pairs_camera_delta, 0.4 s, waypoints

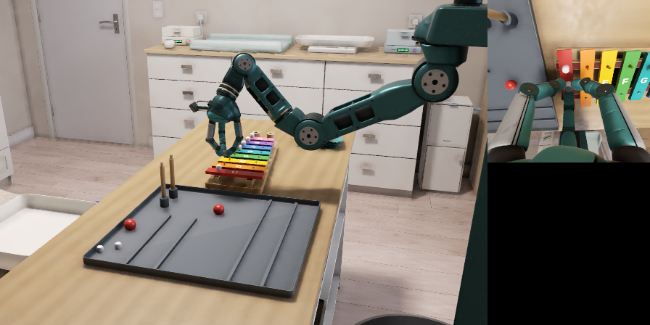R -56 -35 1420, 0 93 36, 76 -23 60, 11, tips 0 -14 152, 11 7 152, -12 7 152. Base. Camera 1366, 0 -93 -35

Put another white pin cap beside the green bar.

position x=+20 y=-29 z=+102 rotation rx=+0.4 ry=+1.2 rz=+0.2 grip=-11 thumb thumb_x=+0 thumb_y=+8 thumb_z=-4 index index_x=-10 index_y=-7 index_z=-6 middle middle_x=+10 middle_y=-8 middle_z=-6
